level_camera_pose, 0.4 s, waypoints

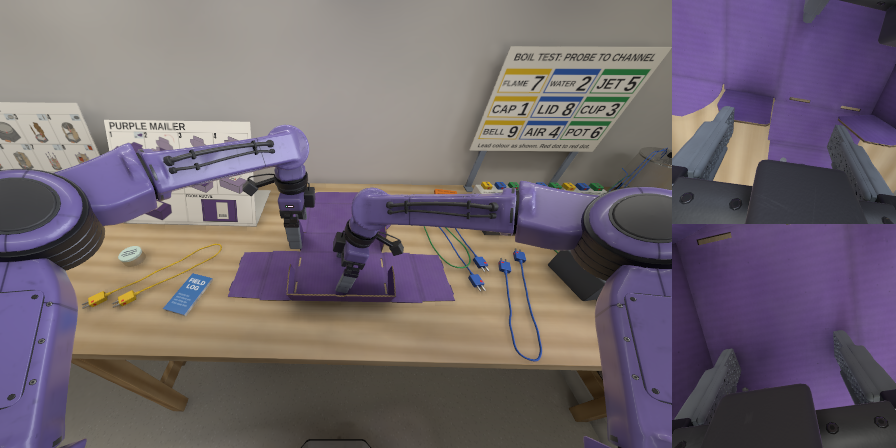R 17 503 373, -26 97 1, 2 0 100, 93. L -93 420 437, 0 100 -1, -2 -1 -100, 94. Base. Head 0 43. Camera 521, 0 68 73, 100 0 0
R504626343474597501502500600093 L477605359500600499498499400094 B500500500 E500500

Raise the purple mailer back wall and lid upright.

R504629343475597500502500600094 L475619370500600499498499400094
